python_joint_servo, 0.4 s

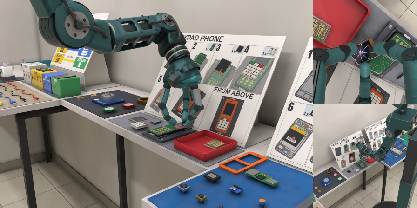R joints 16 14 80 -40 -93 -93, 428 -174 55, 0 -1 -100, 26 97 -1, 32, tips 0 -23 152, 21 12 151, -23 13 152. Torso joints 812. Base. Camera -263 -535 310, 81 52 -26, 53 -85 -2
arm.servo_j([0.278, 0.249, 1.394, -0.706, -1.616, -1.629])
arm.gripper.move(0.032)
arm.move_thumb(0.000, -0.023, 0.152)
arm.move_index(0.021, 0.012, 0.151)
arm.move_middle(-0.023, 0.013, 0.152)
torso.move(0.812)
base.move(0.000, 0.000, 0.000)

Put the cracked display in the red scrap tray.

arm.servo_j([0.382, 0.276, 1.359, -0.705, -1.746, -1.467])
arm.gripper.move(0.017)
arm.move_thumb(0.000, -0.015, 0.149)
arm.move_index(0.016, 0.009, 0.149)
arm.move_middle(-0.013, 0.007, 0.148)
